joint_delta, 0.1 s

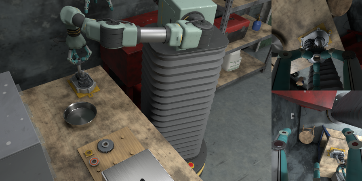R joints -21 128 27 116 -85 90 102, 388 -352 1186, 0 0 -100, 0 100 0, 142, tips 0 -82 147, 71 41 147, -71 41 147. L joints 97 4 -98 71 -113 103 -38, 544 -34 1056, -1 1 -100, 29 -96 -1, 23, tips 0 20 132, 17 -10 131, -17 -10 131. Torso joints 446. Base. Camera 565 1104 1812, -20 -73 -65, -97 26 1

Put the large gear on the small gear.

R500501501501501500502500 L485477497469495486500485t500482486i475515478m525515477 B500500500
